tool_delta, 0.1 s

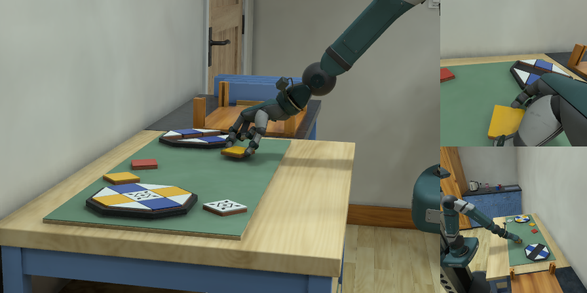R 51 373 1629, -45 82 -36, -63 0 78, 32, tips 14 15 125, 16 81 126, 6 44 66. Camera 408, 0 22 97, 100 -2 0

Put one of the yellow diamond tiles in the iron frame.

R506512482498500502485t500507500i501494499m500500500
